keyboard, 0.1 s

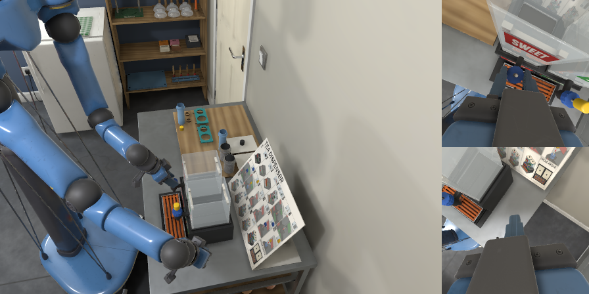R -26 994 537, 31 82 48, 84 0 -54, 0. L -163 1026 858, 44 87 22, 45 0 -89, 34. Base. Camera 1194, 2 70 72, 100 -3 0

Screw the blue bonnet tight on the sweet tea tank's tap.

L> e8 x5
